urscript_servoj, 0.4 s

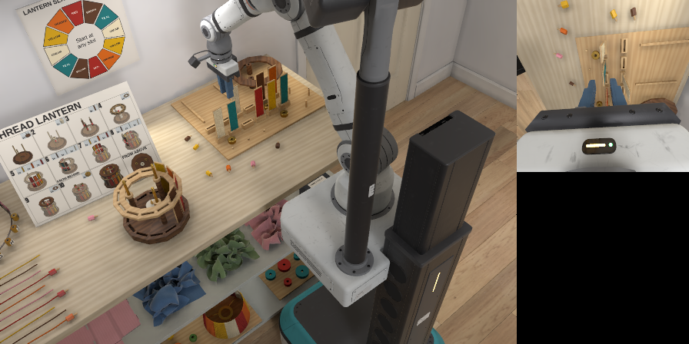R joints -9 28 100 0 53 -84, 589 88 194, -1 0 -100, 100 5 -1, 26. Torso joints 505. Base. Camera -519 619 1092, 61 -33 -72, -56 -83 -9
servoj([-0.1631, 0.4846, 1.7374, 0.0053, 0.9255, -1.4602])
rq_move(195)
set_torso([0.505])
set_base([0.000, 0.000, 0.0000])

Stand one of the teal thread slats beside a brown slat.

servoj([-0.1480, 0.5142, 1.7389, 0.0044, 0.8914, -1.4679])
set_base([0.000, 0.000, 0.0001])
